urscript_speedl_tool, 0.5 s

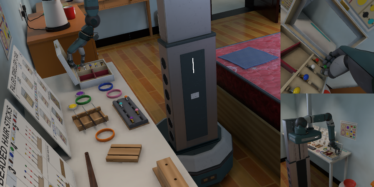R -398 570 1451, -3 100 -1, -95 -4 -30, 14, tips 15 32 124, 24 61 125, 6 61 125. Base. Camera 615, -7 47 88, 99 14 0

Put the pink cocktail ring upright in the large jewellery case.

speedl(in_tool([0.000, 0.003, -0.067, 0.00, 0.00, 0.00]), a=5)
rq_move(215)
set_thumb([0.000, 0.000, 0.000])
set_index([0.000, 0.000, 0.000])
set_middle([0.000, 0.000, 0.000])
set_base([0.000, 0.000, 0.000])
